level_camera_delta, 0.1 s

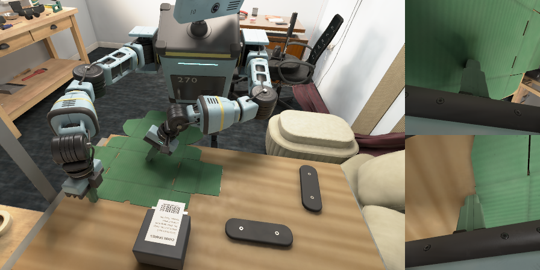R -323 596 366, -2 100 -6, 18 7 98, 0. L -181 592 539, -54 84 -8, -83 -52 20, 0. Base. Camera 627, 2 66 75, 100 -3 0

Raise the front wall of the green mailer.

R503501513501500500500 L500514501500500499500 B500500500
